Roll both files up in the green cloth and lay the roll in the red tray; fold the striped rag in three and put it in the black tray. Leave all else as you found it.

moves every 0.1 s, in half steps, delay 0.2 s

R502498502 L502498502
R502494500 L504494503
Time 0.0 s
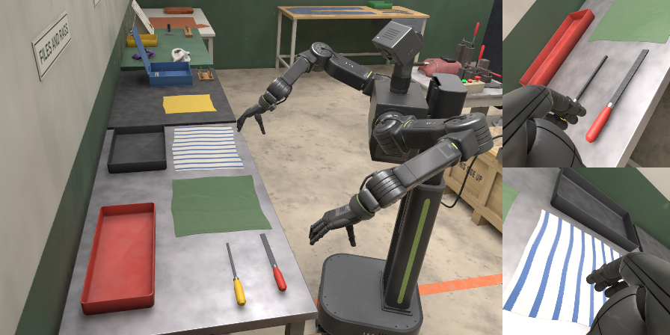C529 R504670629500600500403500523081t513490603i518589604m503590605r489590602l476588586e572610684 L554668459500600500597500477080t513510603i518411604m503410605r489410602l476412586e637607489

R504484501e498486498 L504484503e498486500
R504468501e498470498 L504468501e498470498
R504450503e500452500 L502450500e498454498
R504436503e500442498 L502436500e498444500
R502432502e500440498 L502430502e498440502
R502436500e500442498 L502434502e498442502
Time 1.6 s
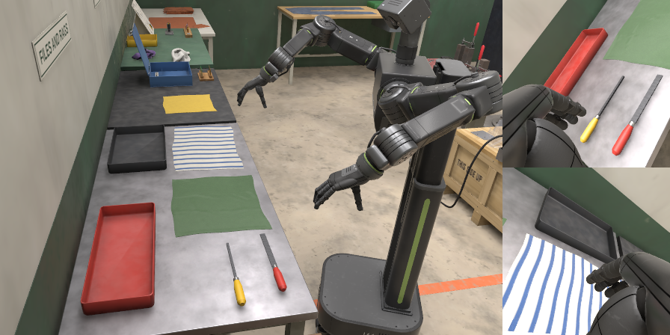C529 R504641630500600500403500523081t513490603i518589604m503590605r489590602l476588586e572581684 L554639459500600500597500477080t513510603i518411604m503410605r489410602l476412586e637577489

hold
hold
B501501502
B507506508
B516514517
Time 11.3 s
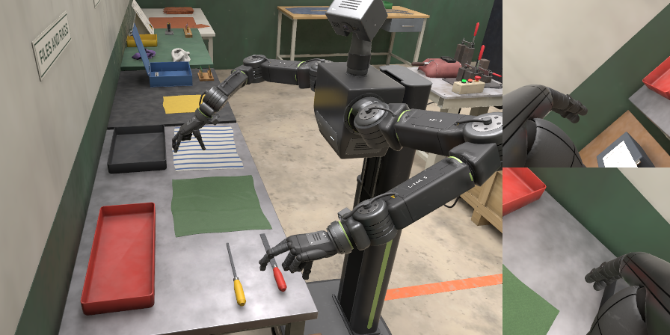C529 R448670587500600500401500483081t513489603i520589604m505590605r492534556l482533550e508617658 L515649413456590496589544515080t513511603i520411604m506411605r492467555l482467550e619589438

L512598670508498447500e436554470
L538584656505508442500e441546477
L550566631502514446500
L547544599501514456500
L535524560500512472500
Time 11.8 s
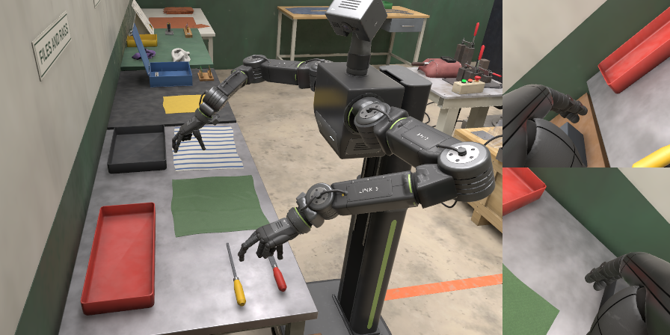C529 R448670587500600500401500483081t513489603i520589604m505590605r492534556l482533550e508617658 L510670449484599499596516525080t513511603i520411604m506411605r492467555l482467550e604602430

L520510529
hold
hold
hold
hold
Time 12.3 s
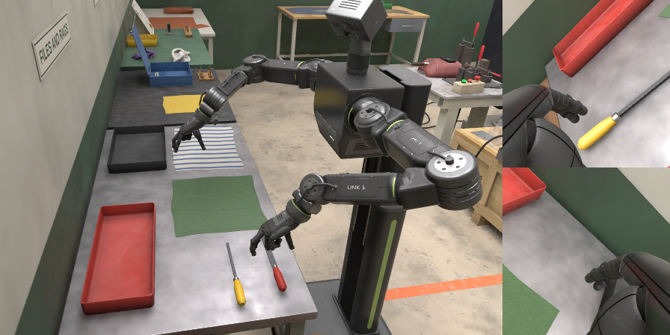C529 R448670587500600500401500483081t513489603i520589604m505590605r492534556l482533550e508617658 L516675459500600500598500518080t513511603i520411604m506411605r492467555l482467550e601604429

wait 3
L504498503
hold
hold
L502498500
hold
hold
R502518502t500504501i500493501m500496500 L512532504t500496501i500507501m500504500
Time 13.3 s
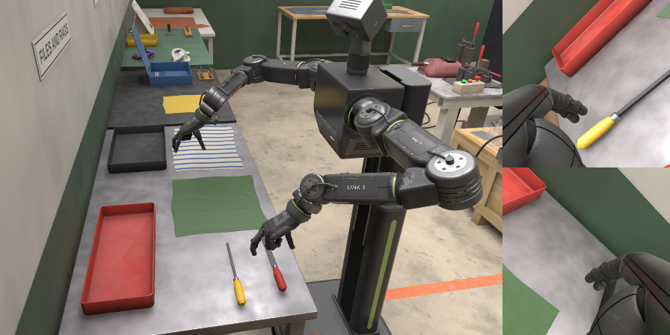C529 R448670587500600500401500483081t513489603i520589604m505590605r492534556l482533550e508617658 L516675459500600500598500518080t513511603i520411604m506411605r492467555l482467550e601604429

R502538502t500510501i500487501m500490500 L523566506t500490501i500513501m500510500
R502554500t500511501i500486501m500488500 L531592507t500489501i500514501m500512500
R502554500500502500500t500513500i500489500m500488500 L533594507t500487500i500511500m500512500
R502540500t500512500i500489500m500488500 L525568506t500488500i500505500m500512500
Rt500512500i500489500m500488500 Lt500495500i500504500m500505500
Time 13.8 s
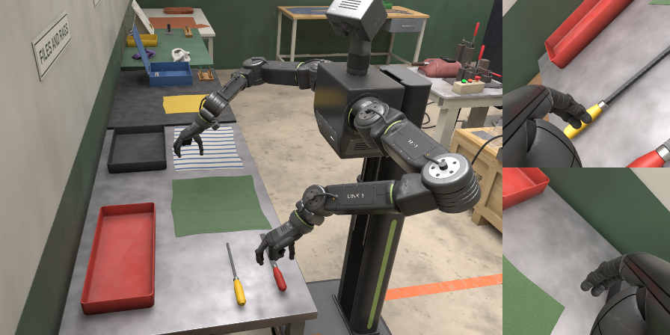C529 R448677587500600500401500484060t513502605i520573606m505577605r492534556l482533550e507620657 L520687460500600500598500519060t513498605i520427606m506423605r492467555l482467550e599607428

Rt500511500i500496500m500489500 L508512503500498500500t500495500i500504500m500505500
Rt500504500i500496500m500495500 Lt500490499i500505499m500504499r500499499l501500499
Rt500503500m500496500 Lt500499500i500501500m500502500r500499500l501500500
Rt500503499i500497499m500498499 Lt500492499i500505499m500505499
Rt500501500i500499500m500499500 L500500500t500503500i500499500m500500501r500500501
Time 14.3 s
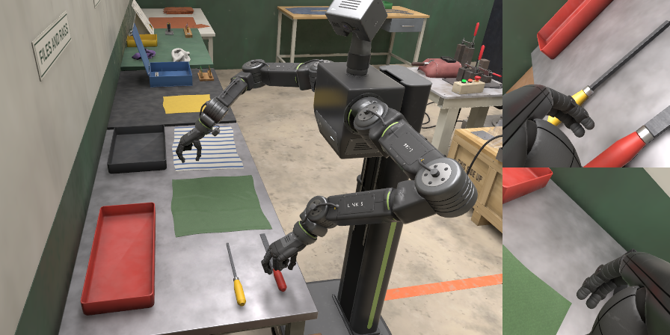C529 R448680587500600500401500484036t513515605i520563606m505563605r492534556l482533550e507621656 L522692460500600500598500519041t513486604i520433605m505432605r492466555l482467550e598608428

Rt500507499i500496499m500496499r500500499 L500504502m500499500
Rt501517496i499491498m500492498r500500498l500500498 L502510502
Rt500499500i500501500m500501500r499500500l501500500 L502512502
Rr500500501 L502514502
Rr500500501l500500501 L501514504
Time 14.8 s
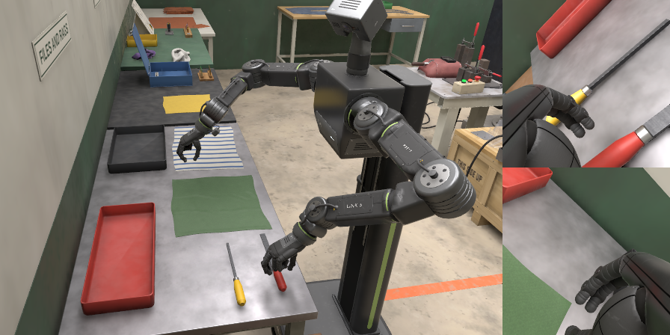C529 R448680587500600500401500484017t513526602i519556604m505557604r492534554l482533549e507621656 L522693460500600500598500519044t513489604i520432605m506432605r492466556l482467550e597609428

L501514504
L502512502
L502512502
L502514500
L502514500
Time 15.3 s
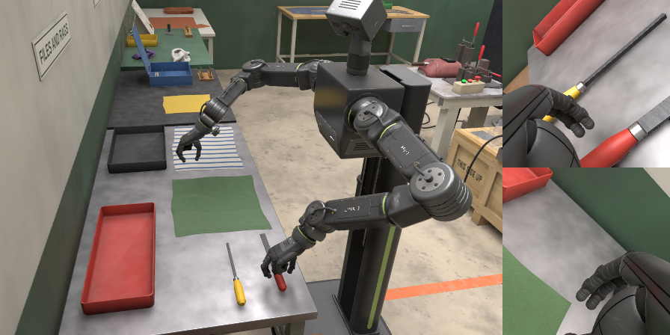C529 R448680587500600500401500484032t513517604i520562605m505562605r492534555l482533550e507621656 L521697461500600500598500519044t513489604i520432605m506432605r492466556l482467550e595611428

L502514500
L502514502
L502514502
L502514500500500498500
L502512500
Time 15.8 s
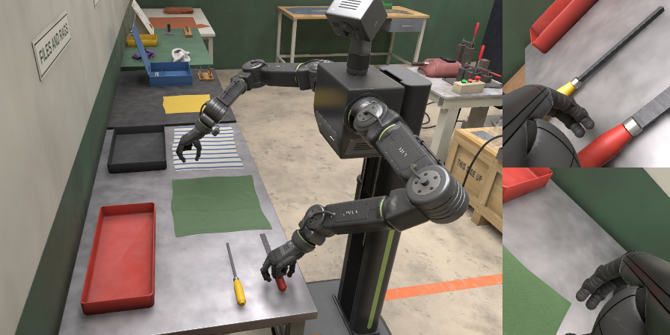C529 R448680587500600500401500484032t513517604i520562605m505562605r492534555l482533550e507621656 L521699461500600500598500519044t513489604i520432605m506432605r492466556l482467550e594612428

L502512500
L502514502
L502514502
L502498500
L502498500m500500501
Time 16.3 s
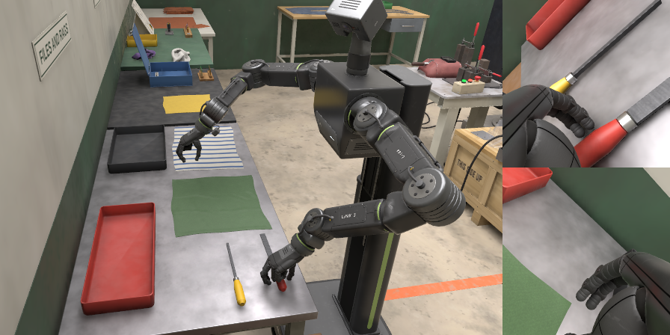C529 R448680587500600500401500484032t513517604i520562605m505562605r492534555l482533550e507621656 L521702461500600500598500519044t513489604i519433605m505433605r492466556l482467550e593613427

Li501500501m500500501
hold
hold
hold
L502496502
L502492502i500500499
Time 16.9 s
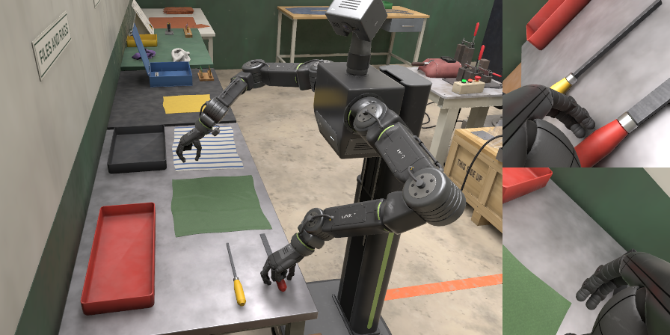C529 R448680587500600500401500484032t513517604i520562605m505562605r492534555l482533550e507621656 L521702460501600500598499519044t513489604i520432606m505433605r492466556l482467550e593613428

hold
hold
hold
hold
L502498500t500497500i500503500m500503499
Lt500495500i500505500m500506499
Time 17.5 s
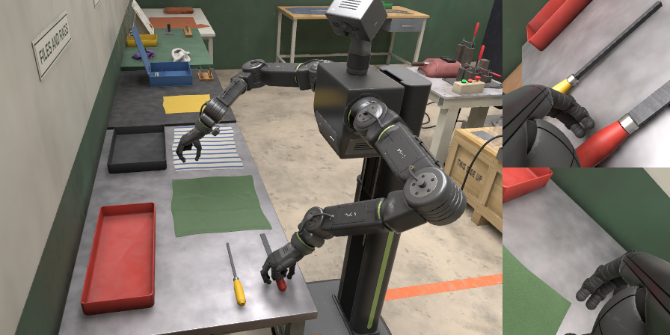C529 R448680587500600500401500484032t513517604i520562605m505562605r492534555l482533550e507621656 L521701461501600500598499519044t513489604i520432605m505432606r492466556l482467550e593613428

Lt500495500m500505500
Lt500496500i500505500m500504500
Lt500496500i500504500m500504500
Lt500496500i500504500m500505500
Lt500496500i500504500m500504500
Lt500496500i500504500m500504500
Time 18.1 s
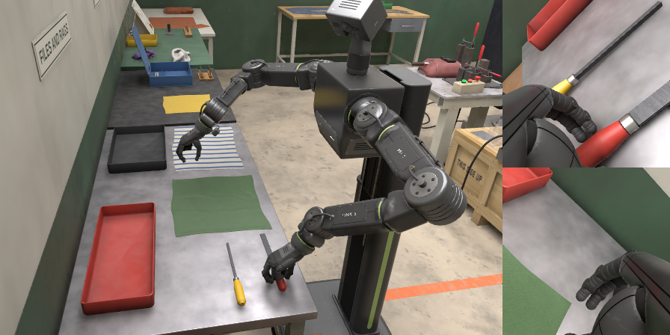C529 R448680587500600500401500484032t513517604i520562605m505562605r492534555l482533550e507621656 L522701461501600500598499519030t513483604i520440605m505440605r492466556l482467550e593613428

Lt500496500i500504500m500505500
Lt500496500i500504500
Lt500499500i500504500m500500501
Lt500501500i500502500m500499500
Lt500492498i499502499m500504498r500500499l500500499
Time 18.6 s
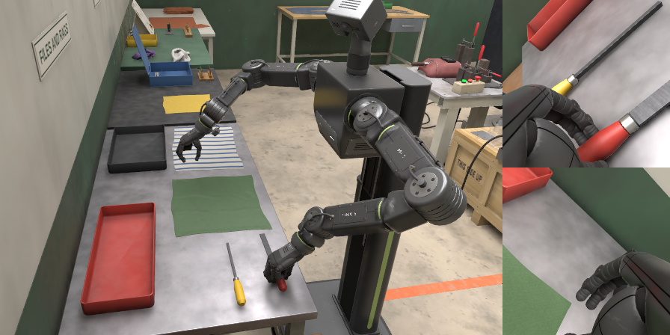C529 R448680587500600500401500484032t513517604i520562605m505562605r492534555l482533550e507621656 L521701461501600500598499519021t513478605i520445605m505445605r492466556l482467550e593613428

Lt501483495i499505498m500508496r500500497l500500498
L502494502t502478493i498509497m499510496
L499474508500500502500m499510496r500500498l501500498
L494450515r500500498l501500498
L484440528r500500498
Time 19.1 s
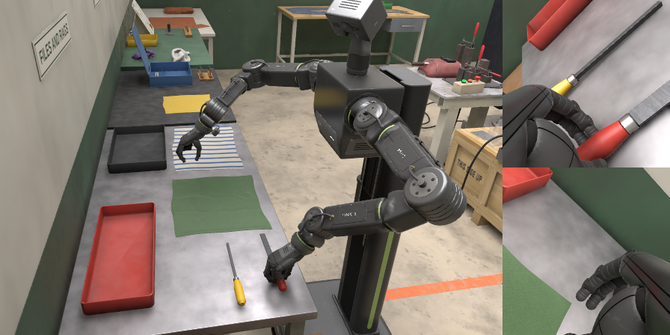C529 R448680587500600500401500484032t513517604i520562605m505562605r492534555l482533550e507621656 L521701461501600500598499519017t513476604i520446605m505446605r492466553l482467548e594612428

L471444546500502502500r500500498l500500498
L455462566
L442476584i499510497r500500498l500500498
L432488597
L427492604500502500500
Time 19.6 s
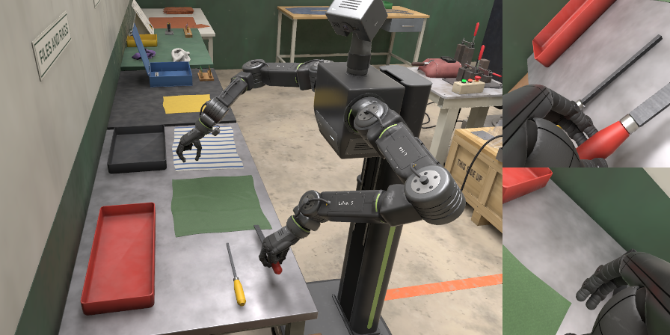C529 R448680587500600500401500484032t513517604i520562605m505562605r492534555l482533550e507621656 L516691469500600500598501519017t513476604i519446605m505446605r492466551l482467546e588616427

L424496608r500499498l500499499e372576531
L426496610e370570542
L426496610e370564553
L426496610502502502500e377558564
L424498610e379548572
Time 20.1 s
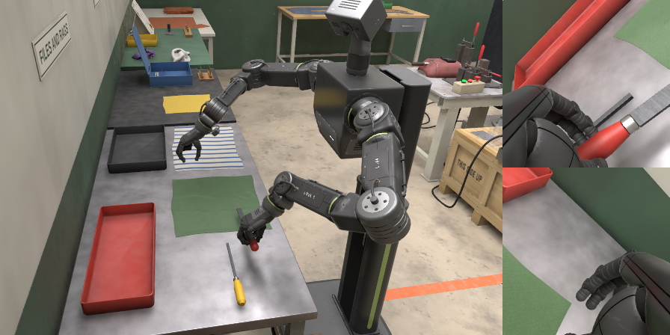C529 R448680587500600500401500484032t513517604i520562605m505562605r492534555l482533550e507621656 L500690490500600500598500518017t513476604i519446605m505446605r492466548l482466544e562631434

L424496610e376522578
L426498608500502500500e374494583
L429498604e377472586
L436504595t501481493r499499499l500499499e389462586
L447512583500502502500e409462579
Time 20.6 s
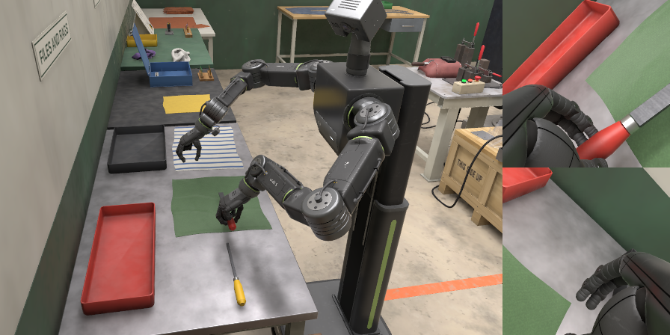C529 R448680587500600500401500484032t513517604i520562605m505562605r492534555l482533550e507621656 L485690511500600500599500517017t513476604i519446605m505446605r492466548l482466544e542636446

L463524565e433472568
L478534551e451482557
L488540539e464490549
L493542531e475504541
L497530520e485508528
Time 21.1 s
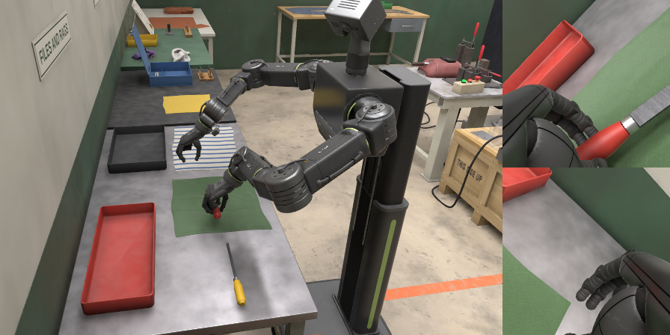C529 R448680587500600500401500484032t513517604i520562605m505562605r492534555l482533550e508621657 L474695529500600500599500516017t513476604i519446605m505446605r491465547l482465543e522630464

L500516510
hold
L502500500
hold
hold
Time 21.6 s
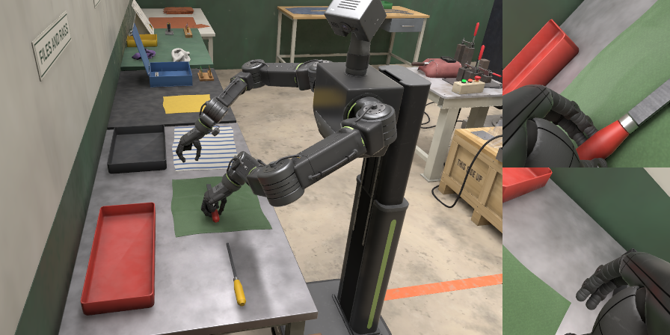C529 R448680587500600500401500484032t513517604i520562605m505562605r492534555l482533550e508621657 L473700532500600500599500516017t513476604i519446605m505446605r491465547l482465543e520631467

Lt500490498i500505499m500505499
Lt501500500i500501500m500501500
Lt500501500i500499500m500499500
L502494498t500501500i500498500m500498500
L502486498t500501500i500497500m500498500e496486499
L503474494t500502500i500497500m500497500e495474495
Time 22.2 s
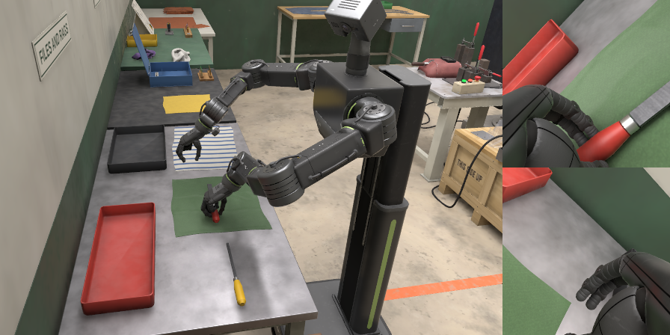C529 R448680587500600500401500484032t513517604i520562605m505562605r492534555l482533550e508621657 L473700532500600500599500516021t513479604i520445605m505445605r491465547l482465543e520631467

L507462481t500508500i500492500m500491500r500500502l500500502e501466482
L512456463500500498500t500510500i500490500m500489500r500501503l500501503e512464463
L519462432r500501506l501503504e532468438
L525474405500498500500l501501504e551470419
L530484385500498500500e567474411
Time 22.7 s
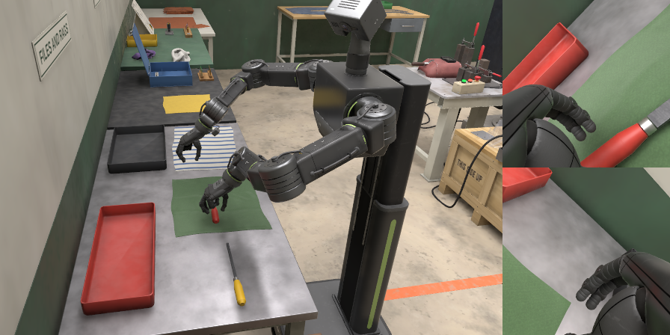C529 R448680587500600500401500484032t513517604i520562605m505562605r492534555l482533550e507621657 L474694529500600500599500516039t513487604i520435605m505435605r491466550l481466545e520626464

L534492376r500500502l500500502e579476409
L536494372e589476413
L536496372500498498500r500500502l500500501e596478418
L536494372e601478427
L534496372500498500500e606478434
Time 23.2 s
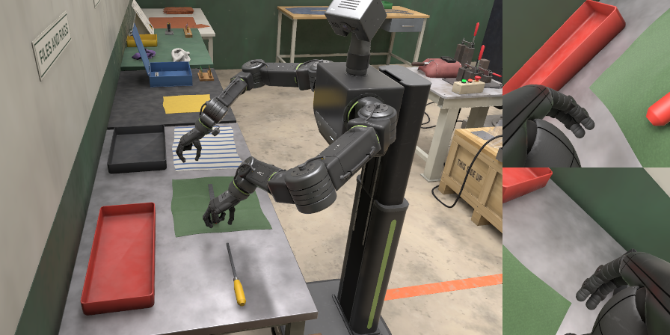C529 R448680587500600500401500484032t513517604i520562605m505562605r492534555l482533550e508621657 L480691504500600500599500517044t513489604i520433605m505432605r491466554l482467549e534620446

L535496370e606476444
L535496370500498500500e607476452
L536496372
L536496374
L533500378498498500500
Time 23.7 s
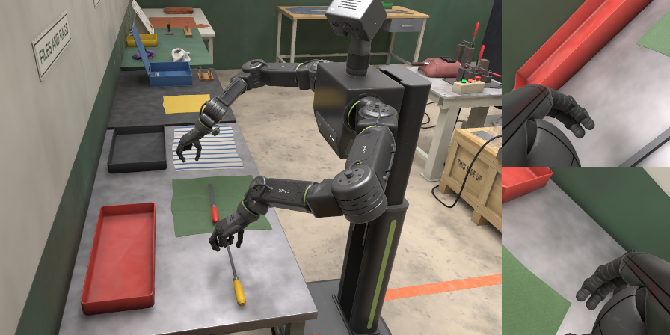C529 R448680587500600500401500484032t513517604i520562605m505562605r492534555l482533550e507621657 L487690477500600501598500518044t513489604i520433605m505432605r491466555l482467550e557615432

L530504383
L527514395
L522518410
L515516442
L507508471
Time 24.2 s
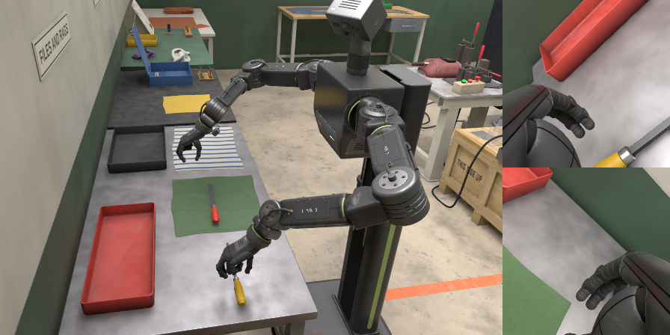C529 R448680587500600500401500484032t513517604i520562605m505562605r492534555l482533550e507621656 L494692451500600500598500519044t513489604i520433605m505432605r491466555l482467550e578613427

L504502490
hold
hold
hold
L501514504
L499528506
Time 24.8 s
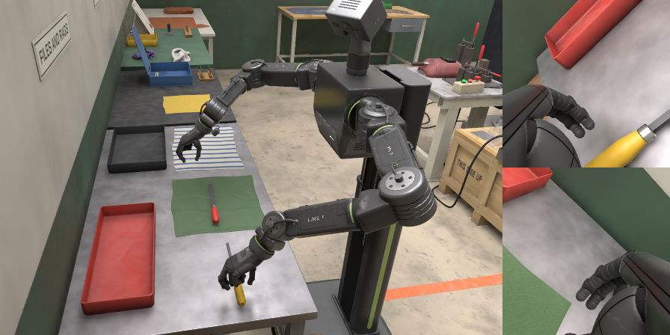C529 R448680587500600500401500484032t513517604i520562605m505562605r492534555l482533550e507621656 L495693447500600500598500519044t513489604i520433605m505432605r491466555l482467550e579613427

L499540506
L499542506500498502500
L501530504
hold
hold
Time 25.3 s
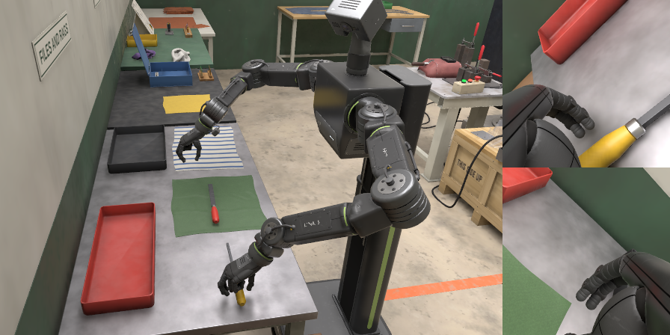C529 R448680587500600500401500484032t513517604i520562605m505562605r492534555l482533550e507621656 L494700448500600500598500519044t513489604i520433605m505432605r491466555l482467550e576615427

hold
hold
Lt500495500i500505500m500505500
hold
L502498502t500495500i500505500m500505500
Lt500496500i500505500m500505500
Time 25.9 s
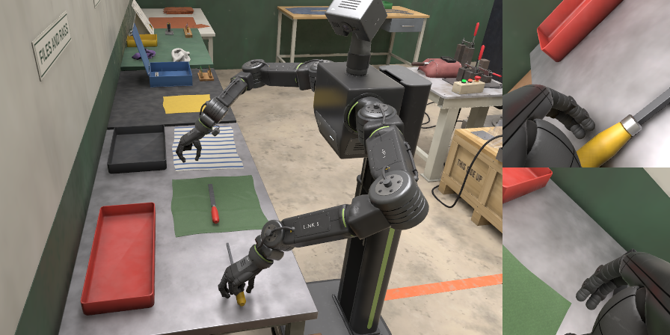C529 R448680587500600500401500484032t513517604i520562605m505562605r492534555l482533550e507621656 L494701448500600500598500520039t513487604i520435605m505435605r491466555l482467550e576615428

Lt500496500i500505500m500505500
Lt500496500i500505500m500505500
Lt500496500i500505500m500505500
Lt500496500i500505500m500505500
Lt500496500i500505500m500505500
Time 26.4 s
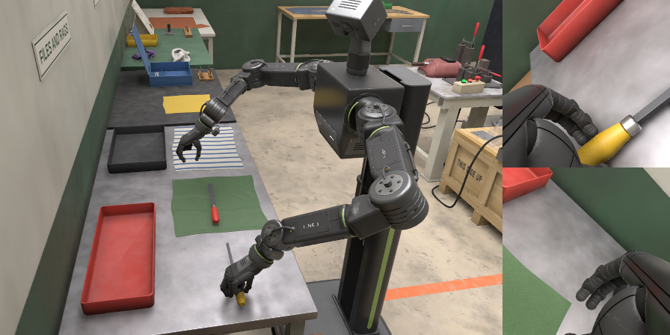C529 R448680587500600500401500484032t513517604i520562605m505562605r492534555l482533550e507621656 L494701448500600500598500520024t513480604i520444605m505444605r491466555l482467550e576615428

Lt500498500i500505500m500506500
Lt500495499i500502499m500502499
Lt501486496i499505498m500505497r500500498l501500499
Lt502478493i499508497m500508496l501500498
Li499509497m500509496r500500497
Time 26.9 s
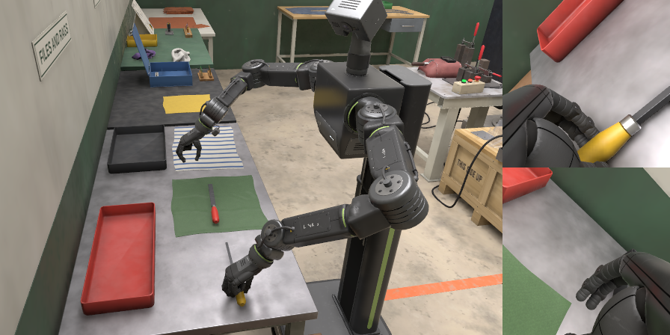C529 R448680587500600500401500484032t513517604i520562605m505562605r492534555l482533550e507621656 L494701448500600500598500520019t513478605i520447605m505447605r491466555l482467550e576615428

L499484504t502479493i498511496m499511495l501500498
L496460512r500500498l500500498
L490444525r500500498l500500498e498480498
L483442542m500510496r500500498l500500498
L476452563500502498500
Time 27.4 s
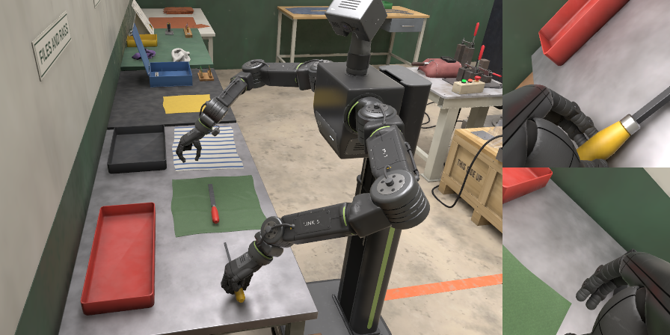C529 R448680587500600500401500484032t513517604i520562605m505562605r492534555l482533550e507621656 L494698449499600500598501520017t513477604i519447605m505447605r491466552l482467547e576615428

L466468586r500500498l500499498
L459482605
L455492618
L452496624t501479493r500499498l500499499e389512535
L452498628502502502500e386512545
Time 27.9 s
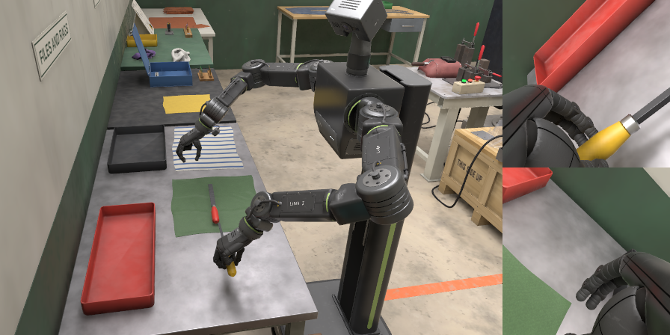C529 R448680587500600500401500484032t513517604i520562605m505562605r492534555l482533550e507621656 L486690467500600500598500519017t513477604i519447605m505447605r492466549l482466544e564614430

L452498626
L452496626
L454498626500502500500
L452496626e397516577
L454498626500504500500e402516586
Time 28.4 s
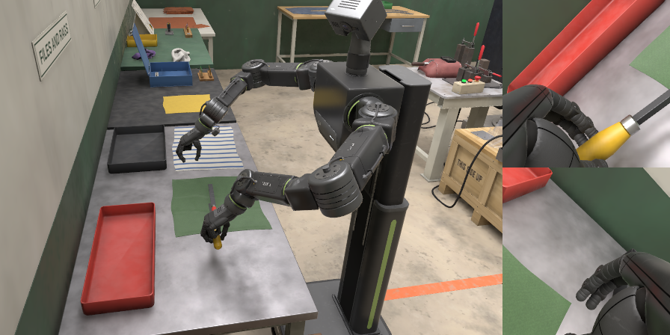C529 R448680587500600500401500484032t513517604i520562605m505562605r492534555l482533550e507621656 L475690493500600500598500518017t513477604i519447605m505447605r492465547l482465543e541617440

L452498624e409514591
L457502617e421516591
L463508606e433520589
L472518589t502479493i499510497r500499499e449522577
L481530568
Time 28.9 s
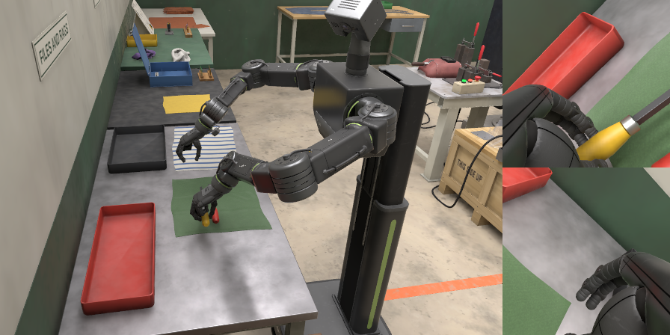C529 R448680587500600500401500484032t513517604i520562605m505562605r492534555l482533550e507621657 L466690516501600500599499516017t513477604i519447605m505447605r492465547l482465543e526619455

L488540551
L492546537
L498540526
L500524514
hold
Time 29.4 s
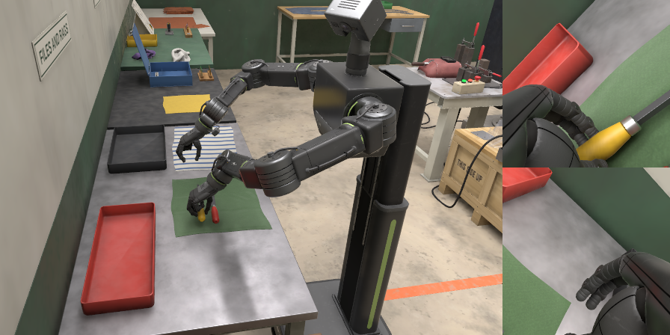C529 R448680587500600500401500484032t513517604i520562605m505562605r492534555l482533550e508621657 L462699529501600500599499516017t513477604i520447605m505447605r492464547l482465543e517626470

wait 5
L502498498
hold
hold
Lt501489497i499505498m500505498
L502498498t501500500i500501500m500501500
Lt500501500i500499500m500499500
L502494498t500501500i500498500m500498500
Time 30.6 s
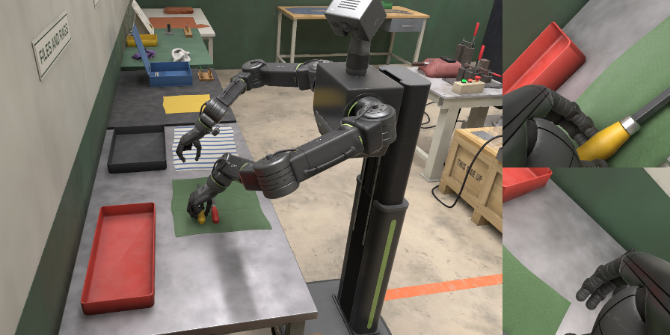C529 R448680587500600500401500484032t513517604i520562605m505562605r492534555l482533550e508621657 L462700530500600500599500516018t513478604i520447605m506447605r492464547l482465543e517627470

L503484496t500501500i500498500m500498500
R502500498 L503470494t500502500i500497500m500497500
R496506497 L496460485t500505500i500493500m500493500r500500502l500500501
R488514496 L488456472t500504500r500501503l500502505
R475530494 L473464453r500502506l500501503e506470477
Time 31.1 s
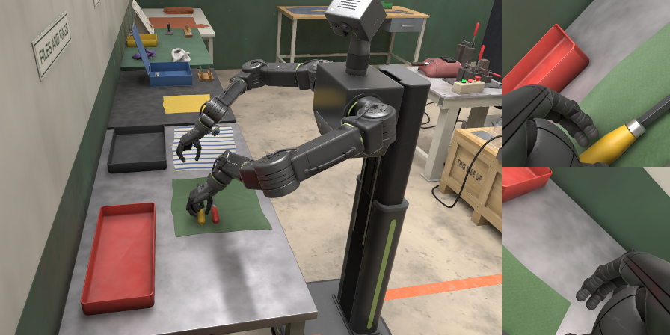C529 R448680587500600500401500484032t513517604i520562605m505562605r492534555l482533550e507621656 L462696529500600500599500516027t513481605i520442605m506442606r492464547l482465543e518625469

R463544490 L460478435r500501505
R455554489 L447490423r500500502l501501502
R453556489 L446496421r500500502l501501503
R467540491 L461498441
Lr500500502
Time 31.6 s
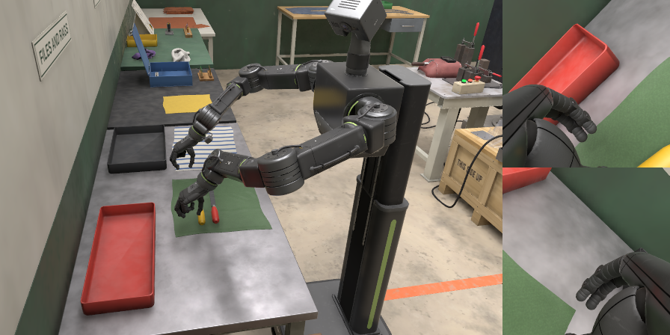C529 R440689586501600500401501484032t513517604i520562605m505562605r492534555l482533550e504625651 L453692517500600500599499516033t513484605i520438605m506438606r492466553l482467548e520621463

R496506497 Ll500500501
Lt500499500r500500501
hold
hold
hold
